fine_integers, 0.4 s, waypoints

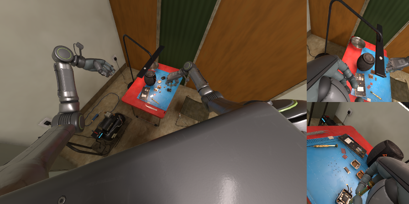R 659 -390 60, 1 -1 -100, 44 90 0, 0, tips 21 43 127, 23 65 130, 8 54 74, -13 52 66, -26 50 60. L 662 51 341, -54 -60 -59, -84 38 38, 10, tips 21 -36 128, 21 -76 130, 7 -52 88, -12 -48 79, -25 -47 71. Camera 119 -24 804, 49 -17 -85, -33 -94 0
65892,-39001,6049,7117,30458,-78,0,2089,4317,12726,2262,6452,12984,777,5363,7435,-1250,5166,6643,-2623,4988,6005,66204,5064,34069,13690,-17388,1906,1015,2076,-3598,12774,2074,-7627,12952,731,-5159,8781,-1174,-4752,7855,-2524,-4690,7106

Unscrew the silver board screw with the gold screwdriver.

65568,-38954,5899,-698,31338,89,0,2210,5310,12269,2417,5505,12481,777,5291,7506,-1197,5132,6662,-2569,4990,6007,66233,5086,34044,13685,-17382,1906,1027,2067,-3590,12774,2097,-7614,12904,716,-5202,8799,-1182,-4751,7840,-2489,-4695,7110
